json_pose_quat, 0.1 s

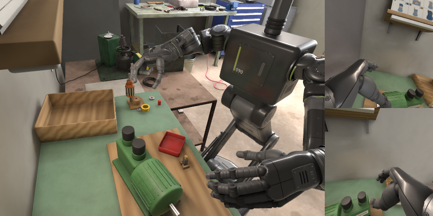R 502 -135 322, 56 32 -76, 72 -65 24, 55, tips 15 12 124, 24 81 126, 7 82 125, -10 40 66, -22 39 60. L 566 267 349, 20 -79 -58, -97 -11 -20, 96, tips 15 12 123, 21 -106 124, 4 -106 125, -13 -107 122, -28 -104 102. Base. Camera 831 371 670, -51 -62 -60, -80 60 6
{"right": {"position": [0.502, -0.135, 0.322], "rotation": [0.024, -0.842, -0.416, -0.342], "gripper": 0.055, "thumb": [0.015, 0.012, 0.124], "index": [0.024, 0.081, 0.126], "middle": [0.007, 0.082, 0.125], "ring": [-0.010, 0.040, 0.066], "little": [-0.022, 0.039, 0.060]}, "left": {"position": [0.566, 0.267, 0.349], "rotation": [0.234, 0.631, -0.626, 0.394], "gripper": 0.096, "thumb": [0.015, 0.012, 0.123], "index": [0.021, -0.106, 0.124], "middle": [0.004, -0.106, 0.125], "ring": [-0.013, -0.107, 0.122], "little": [-0.028, -0.104, 0.102]}, "base": [0.000, 0.000, 0.000]}

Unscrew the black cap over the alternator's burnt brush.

{"right": {"position": [0.511, -0.118, 0.292], "rotation": [-0.032, -0.853, -0.437, -0.283], "gripper": 0.048, "thumb": [0.015, 0.013, 0.124], "index": [0.024, 0.080, 0.126], "middle": [0.007, 0.081, 0.125], "ring": [-0.010, 0.041, 0.066], "little": [-0.021, 0.039, 0.060]}}
